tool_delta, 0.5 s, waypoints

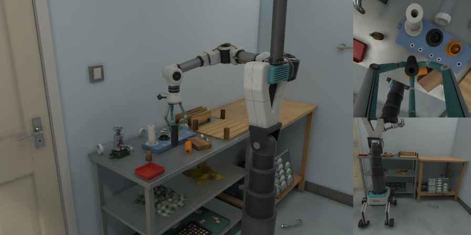R -19 559 1562, 0 100 0, 71 0 70, 33, tips 0 -24 198, 19 11 199, -20 11 198. Base. Camera 1506, 0 30 95, 100 1 0

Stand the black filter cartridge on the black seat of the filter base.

R611530464500500439486t500510497i485491495m515492495
